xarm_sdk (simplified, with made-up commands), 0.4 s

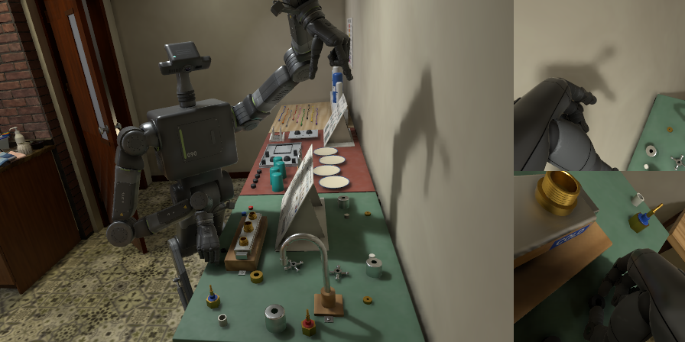R 251 -75 1, 0 0 -100, 96 -29 0, 6, tips 18 32 106, 18 61 108, 6 43 68, -9 40 61, -21 39 55. L 554 216 623, 0 0 -100, -97 -25 0, 71, tips 15 12 123, 15 -104 124, 6 -44 74, -10 -40 66, -22 -39 60. Base. Camera 1289 -378 747, -84 41 -36, 47 88 -11
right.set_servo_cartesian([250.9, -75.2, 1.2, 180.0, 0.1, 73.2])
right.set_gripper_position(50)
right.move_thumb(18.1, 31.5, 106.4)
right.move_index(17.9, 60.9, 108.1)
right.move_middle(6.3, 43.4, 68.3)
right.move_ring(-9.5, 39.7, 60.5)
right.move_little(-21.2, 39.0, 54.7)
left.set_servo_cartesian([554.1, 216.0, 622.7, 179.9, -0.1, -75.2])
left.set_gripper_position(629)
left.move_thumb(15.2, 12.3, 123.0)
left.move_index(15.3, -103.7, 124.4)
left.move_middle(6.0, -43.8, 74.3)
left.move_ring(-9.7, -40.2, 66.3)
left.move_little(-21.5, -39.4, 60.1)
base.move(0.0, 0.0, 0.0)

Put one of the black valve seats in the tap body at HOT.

right.set_servo_cartesian([244.4, -60.8, 35.3, 180.0, 0.1, 81.9])
right.set_gripper_position(0)
right.move_thumb(18.1, 37.9, 103.4)
right.move_index(20.0, 52.3, 104.9)
right.move_middle(6.3, 43.4, 64.4)
right.move_ring(-9.5, 40.7, 57.7)
right.move_little(-21.1, 40.3, 52.1)
left.set_servo_cartesian([554.3, 216.0, 622.7, 180.0, -0.1, -75.2])
left.set_gripper_position(468)
left.move_thumb(15.2, -1.2, 124.6)
left.move_index(15.3, -90.8, 125.7)
left.move_middle(6.1, -43.8, 74.2)
left.move_ring(-9.7, -40.5, 66.5)
left.move_little(-21.4, -39.4, 60.0)
base.move(-0.2, -0.1, 0.0)
